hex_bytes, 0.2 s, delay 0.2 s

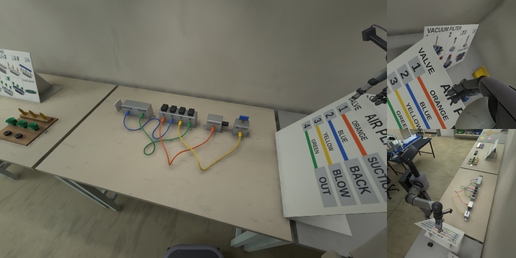R 497 269 354, -22 98 1, 98 22 -1, 61, tips 12 2 104, 20 76 106, 5 76 105, -9 34 55. Base. Head 0 49. Camera 1493, 0 75 66, 100 0 0

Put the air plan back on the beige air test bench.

8068008028008008003E480080080080080080080080080080080080091E8AB6D2800800
